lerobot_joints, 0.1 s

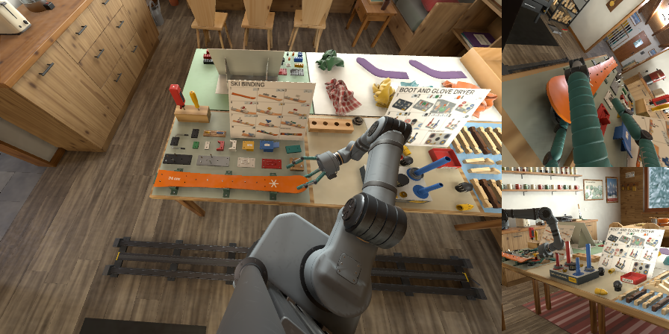R joints -2 -6 84 85 13 94 69, 355 220 69, -77 53 -34, -29 18 94, 110. Torso joints 816. Base. Camera -10 205 829, 35 25 -90, 58 -81 0
{"j1.pos": -2.2, "j2.pos": -6.5, "j3.pos": 83.7, "j4.pos": 84.5, "j5.pos": 12.7, "j6.pos": 94.3, "j7.pos": 69.2, "grip.pos": 86, "t1.pos": 816.1, "forward.pos": 0.0, "left.pos": 0.0, "turn_left.pos": 0.0}

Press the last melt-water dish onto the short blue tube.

{"j1.pos": -1.0, "j2.pos": -6.1, "j3.pos": 84.9, "j4.pos": 80.6, "j5.pos": 9.5, "j6.pos": 97.7, "j7.pos": 69.8, "grip.pos": 86, "t1.pos": 816.0, "forward.pos": 0.0, "left.pos": 0.0, "turn_left.pos": 0.0}
